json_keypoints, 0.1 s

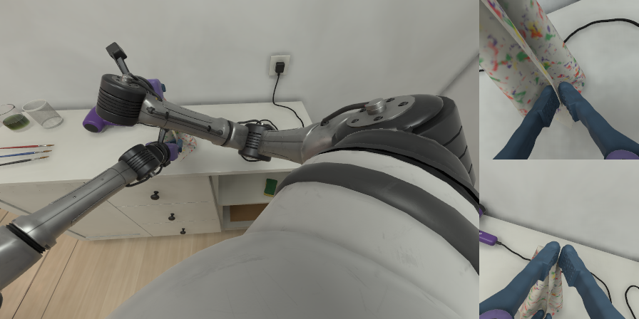R 587 -256 1074, 71 -60 -37, -64 -77 0, 1. L 550 -244 876, 48 -69 -55, -82 -57 0, 2. Camera 90 -57 1339, 41 -47 -78, -75 -66 0
{"right": {"points": [501.3, -184.6, 1119.0, 593.4, -248.1, 1074.5, 579.9, -264.3, 1074.5]}, "left": {"points": [493.1, -161.1, 941.5, 541.3, -250.0, 876.1, 559.0, -237.8, 876.1]}}

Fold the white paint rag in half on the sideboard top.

{"right": {"points": [501.3, -184.5, 1119.0, 593.2, -248.3, 1074.6, 580.2, -263.8, 1074.5]}, "left": {"points": [493.0, -161.2, 941.5, 541.8, -249.7, 876.1, 558.5, -238.2, 876.1]}}
